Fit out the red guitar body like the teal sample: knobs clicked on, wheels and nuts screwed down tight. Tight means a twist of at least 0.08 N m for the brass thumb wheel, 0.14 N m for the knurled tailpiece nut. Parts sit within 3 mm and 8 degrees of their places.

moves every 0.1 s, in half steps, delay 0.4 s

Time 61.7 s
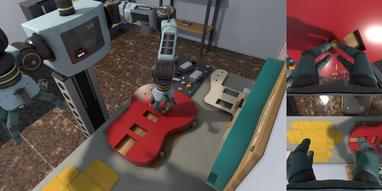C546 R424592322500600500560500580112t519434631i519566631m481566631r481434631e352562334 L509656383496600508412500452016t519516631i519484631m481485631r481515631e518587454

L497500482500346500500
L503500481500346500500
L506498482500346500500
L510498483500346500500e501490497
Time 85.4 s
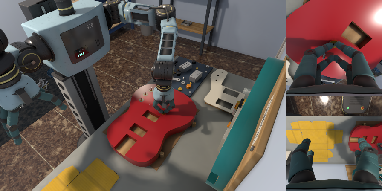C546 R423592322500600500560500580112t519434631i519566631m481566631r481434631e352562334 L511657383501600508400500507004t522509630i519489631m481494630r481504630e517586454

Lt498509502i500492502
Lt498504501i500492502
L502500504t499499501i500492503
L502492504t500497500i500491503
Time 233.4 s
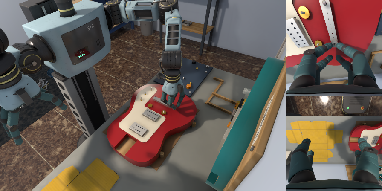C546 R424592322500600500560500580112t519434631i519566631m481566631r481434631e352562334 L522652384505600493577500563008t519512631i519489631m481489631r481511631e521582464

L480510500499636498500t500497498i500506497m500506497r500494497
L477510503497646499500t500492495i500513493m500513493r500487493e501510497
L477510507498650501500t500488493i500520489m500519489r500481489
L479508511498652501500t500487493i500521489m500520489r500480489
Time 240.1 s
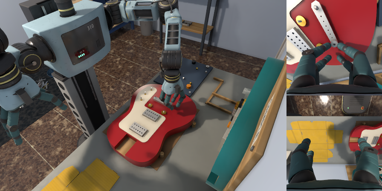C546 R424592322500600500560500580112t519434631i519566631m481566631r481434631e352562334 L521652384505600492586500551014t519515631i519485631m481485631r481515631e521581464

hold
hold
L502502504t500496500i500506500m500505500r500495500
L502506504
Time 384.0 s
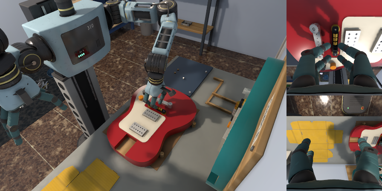C546 R424592322500600500560500580112t519434631i519566631m481566631r481434631e352562334 L501651388494600506438500422017t519517631i519484631m481484631r481516631e520583459

L597512661498516496500e492506659
L597522661498516496500e478514656
L596530659498518496500e466518648
L591542651499516498500e461522625
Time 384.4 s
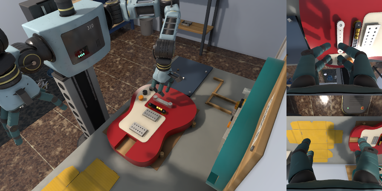C546 R424592322500600500560500580112t519434631i519566631m481566631r481434631e352562334 L512647404495600504433499425017t519517631i519484631m481484631r481516631e524581477

L583550637499516498500e459524606
L567556609499512498500e466522575
L545554577e478518546
L525544546e490510522
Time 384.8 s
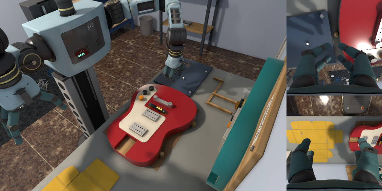C546 R424592322500600500560500580112t519434631i519566631m481566631r481434631e352562334 L528649429497600502427499432017t519517631i519484631m481484631r481516631e522582503

L511528521
L504512509
hold
hold
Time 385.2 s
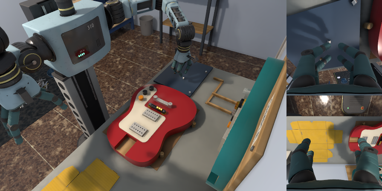C546 R424592322500600500560500580112t519434631i519566631m481566631r481434631e352562334 L540659448498600501422499437017t519517631i519484631m481484631r481516631e515586518

hold
hold
hold
L497500499
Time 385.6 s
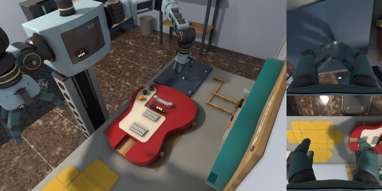C546 R424592322500600500560500580112t519434631i519566631m481566631r481434631e352562334 L541661450498600501422499438017t519517631i519484631m481484631r481516631e515586518

hold
L497500499
hold
hold
L498498501
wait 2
L498510501499504498500t500501500i500498500m500498500r500502500
L498522501499506498500
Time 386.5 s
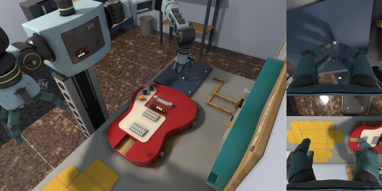C546 R424592322500600500560500580112t519434631i519566631m481566631r481434631e352562334 L541661450498600501422500438017t519517631i519484631m481484631r481516631e515586518

L499532503499506498500
L499532503
L499524503
L499512503500502500500
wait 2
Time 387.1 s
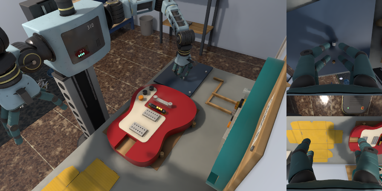C546 R424592322500600500560500580112t519434631i519566631m481566631r481434631e352562334 L541665450499600501420500440019t519518631i519482631m481482631r481518631e516587518

hold
L498500501t500496500i500504500m500504500r500496500
hold
Lt500496500i500504500m500504500r500496500
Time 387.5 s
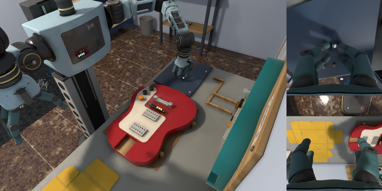C546 R424592322500600500560500580112t519434631i519566631m481566631r481434631e352562334 L541667450499600501420500440019t519518631i519482631m481482631r481518631e516588517

Lt500496500i500504500m500504500r500496500
Lt500498499i500503499m500503499r500497499
Lt500498499i500504499m500504499r500496499
Lt500498499i500504499
L498490501
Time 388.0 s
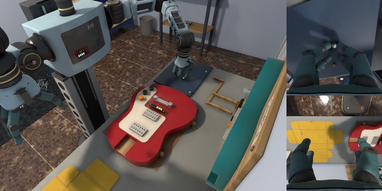C546 R424592322500600500560500580112t519434631i519566631m481566631r481434631e352562334 L541667450499600501420500440011t519513631i519486631m481486631r481514631e516588517

L498478501
L493454494
L485436480500498500500
L462426444503492501500
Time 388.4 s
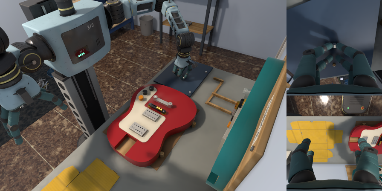C546 R424592322500600500560500580112t519434631i519566631m481566631r481434631e352562334 L541667450499600501420500440008t519512630i519488630m481490630r481510630e516588517

L436428409503488501500
L414440377503484503500e541476401
L401452361503482503500e542472377
L396464353503482503500
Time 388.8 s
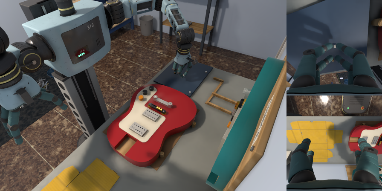C546 R424592322500600500560500580112t519434631i519566631m481566631r481434631e352562334 L539658447499600501420500439007t519512630i519488631m481490630r481510630e516586517

L391472348503482503500
L391482346502480504500
L391492348502480506500
L398502358500482506500e483504340
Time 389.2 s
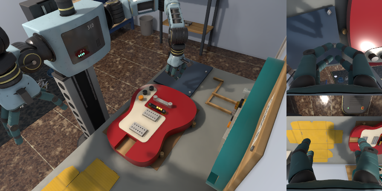C546 R424592322500600500560500580112t519434631i519566631m481566631r481434631e352562334 L527650429498600503425501433007t519512630i519488631m481490630r481510630e521583505

L408512373500484504500e473506357
L430520404499488503500
L452526436
L475522465498494501500
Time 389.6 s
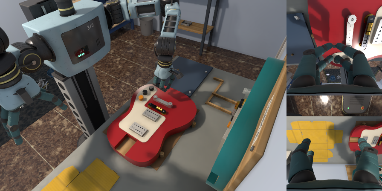C546 R424592322500600500560500580112t519434631i519566631m481566631r481434631e352562334 L508648402495600506434501425007t519512630i519488631m481490630r481510630e523581474

hold
hold
L498500501498500501500
hold
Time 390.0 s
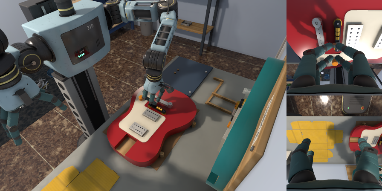C546 R424592322500600500560500580112t519434631i519566631m481566631r481434631e352562334 L499651389494600506438501422007t519512630i519488631m481490630r481510630e520583459

hold
hold
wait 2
L502500504
L502500506
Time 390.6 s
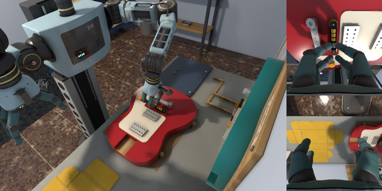C546 R424592322500600500560500580112t519434631i519566631m481566631r481434631e352562334 L498652388493600505438500421007t519512630i519488631m481490630r481510630e519583458

hold
hold
hold
hold
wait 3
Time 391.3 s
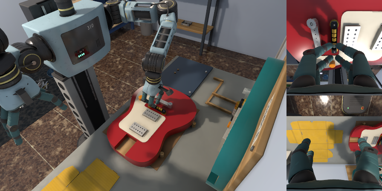C546 R424592322500600500560500580112t519434631i519566631m481566631r481434631e352562334 L499652388493600505438500421007t519512630i519488631m481490630r481510630e520583459

L501502502
L501506502
L501508502
L501510502
L499508503
L499508503
L500508504
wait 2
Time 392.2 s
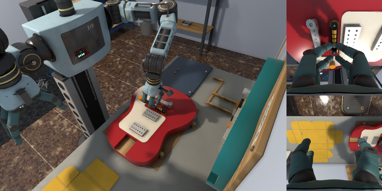C546 R424592322500600500560500580112t519434631i519566631m481566631r481434631e352562334 L499653388493600505438500421007t519512630i519488631m481490630r481510630e520584459

hold
hold
Lt500499500i500502499
Li500501500
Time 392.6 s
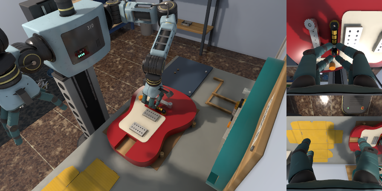C546 R424592322500600500560500580112t519434631i519566631m481566631r481434631e352562334 L499655388493600505438500421007t519512630i519488631m481490630r481510630e520584459

Lt500501500i500499500m500499500r500501500
Lt500503500i500497500m500497500r500503500
hold
Li500498500m500497500r500503500
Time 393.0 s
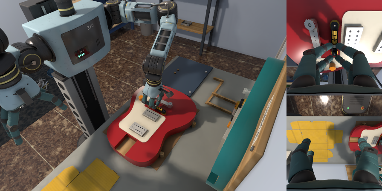C546 R424592322500600500560500580112t519434631i519566631m481566631r481434631e352562334 L499655388493600505438500421008t519512630i519488631m481490630r481510630e520584459

Lt500501500i500498500m500497501r500503501
L499490503t500501500m500497501r500503501
L502480504m500497501r500503501
L513466516500504500500t500501501
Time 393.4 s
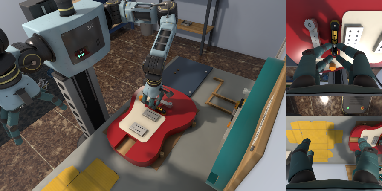C546 R424592322500600500560500580112t519434631i519566631m481566631r481434631e352562334 L499655388493600505438500421012t519514630i519486631m481488630r481512630e520584459

L531458533499510498500i500499500
L563460563499522498500
L592468592497532499500
L617482616497542499500
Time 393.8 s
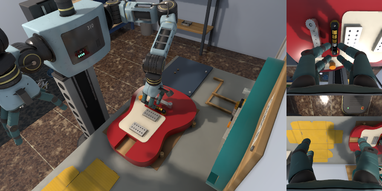C546 R424592322500600500560500580112t519434631i519566631m481566631r481434631e352562334 L499652389493600505438500421015t519516631i519484631m481485631r481516631e520583459

L629492628499546498500
L636498634499548498500
L636504634499548498500e496504621
L638508635498550496500e488504613
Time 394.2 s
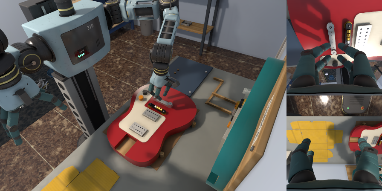C546 R424592322500600500560500580112t519434631i519566631m481566631r481434631e352562334 L509647398495600505429500429017t519516631i519483631m481484631r481516631e522581468

L638512635498550496500e484506598
L640516634498550496500e480512588
L638522633497548499500e482516570
L637528632497548499500e485514552
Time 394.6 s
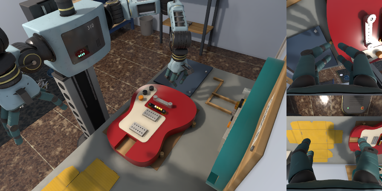C546 R424592322500600500560500580112t519434631i519566631m481566631r481434631e352562334 L533647421497600504412499453017t519516631i519483631m481484631r481516631e524582494

L636534630497548499500
L625540619498544496500
L611546606498540496500
L582548578499530498500
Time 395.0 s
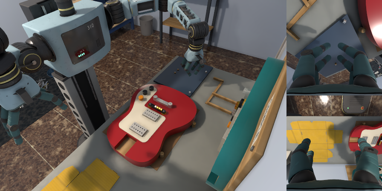C546 R424592322500600500560500580112t519434631i519566631m481566631r481434631e352562334 L555650441498600503402499478017t519516631i519483631m481484631r481516631e521584507

L555544553499520498500
L527532528
hold
hold
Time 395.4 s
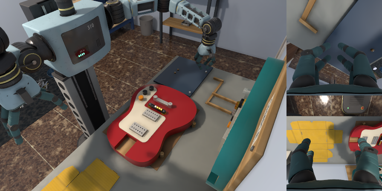C546 R424592322500600500560500580112t519434631i519566631m481566631r481434631e352562334 L574657458499600501400499500017t519516631i519483631m481484631r481516631e520587509

hold
hold
hold
hold
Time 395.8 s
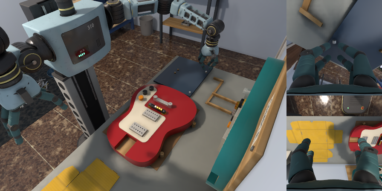C546 R424592322500600500560500580112t519434631i519566631m481566631r481434631e352562334 L578661462499600501400499505017t519516631i519483631m481484631r481516631e520588509

L497498499
L497498497
hold
hold
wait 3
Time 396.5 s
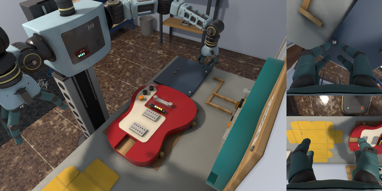C546 R424592322500600500560500580112t519434631i519566631m481566631r481434631e352562334 L577661462500600501400500505017t519516631i519483631m481484631r481516631e520588508

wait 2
L501510502502506499500t500502499i500499500m500498500r500502500
L502522504502510499500
L502532504502510499500t500502500
L500534504500508500500
L499524503
hold
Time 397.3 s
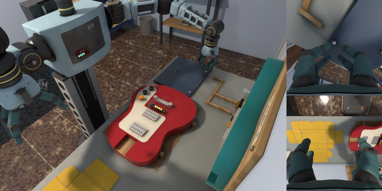C546 R424592322500600500560500580112t519434631i519566631m481566631r481434631e352562334 L577661461500600502400500505017t519517631i519483631m481484631r481516631e520588508

hold
L498502501t500499500
hold
hold
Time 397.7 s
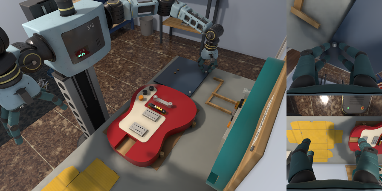C546 R424592322500600500560500580112t519434631i519566631m481566631r481434631e352562334 L578667462500600502401500510020t519519631i519483631m481482631r481518631e520590507

Lt500495500i500504500m500505500r500495500
hold
Lt500495500i500504500
Lt500499500i500501500m500501500r500499500
Lt500497499i500504499m500504499r500496499
hold
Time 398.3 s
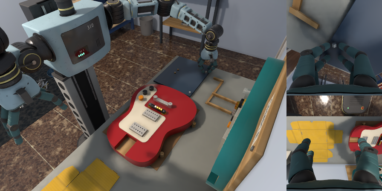C546 R424592322500600500560500580112t519434631i519566631m481566631r481434631e352562334 L578667462500600502401500510016t518516631i519484631m481484631r481516631e520590507

L499496503
L499486503m500502499r500498499
L495468498
L485446489499496498500
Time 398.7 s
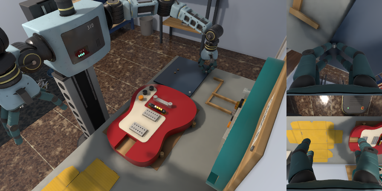C546 R424592322500600500560500580112t519434631i519566631m481566631r481434631e352562334 L578667462500600502401500510009t518512630i519487630m481488631r481512631e520590507

L461434469502486499500r500499500
L425432440502474499500
L394440412503462501500e499476498
L372450391503454501500e505474485
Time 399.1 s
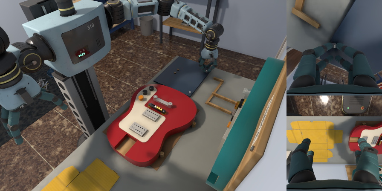C546 R424592322500600500560500580112t519434631i519566631m481566631r481434631e352562334 L577663461500600502400500510008t518512630i519488630m481490630r481510630e520589508

L360462381503450501500
L354470377503448501500
L352476373503448501500i500503499
L352480373503448503500
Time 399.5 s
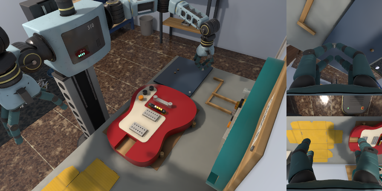C546 R424592322500600500560500580112t519434631i519566631m481566631r481434631e352562334 L564653450500600503400501493008t518512630i519488630m481491629r481509630e520585509

L351486371503448503500
L351490371502448504500e515490385
L351494371502446504500e508492373
L351500371502446504500e499494366
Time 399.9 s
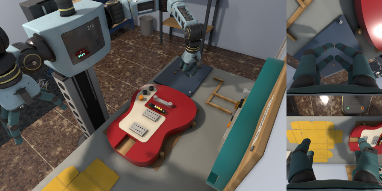C546 R424592322500600500560500580112t519434631i519566631m481566631r481434631e352562334 L544649432500600505405501469008t518512630i519488630m481491629r481509630e521583504

L358506377502448504500e488500362
L367512384502454504500
L389518405500462504500
L417522431499472503500
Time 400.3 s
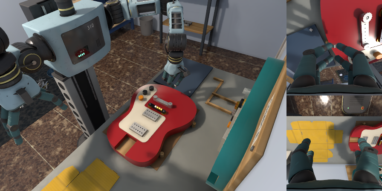C546 R424592322500600500560500580112t519434631i519566631m481566631r481434631e352562334 L521648412497600506418501443008t518512630i519488630m481491629r481509630e524581487

L447522457499480503500
L472514479
L488508492
hold
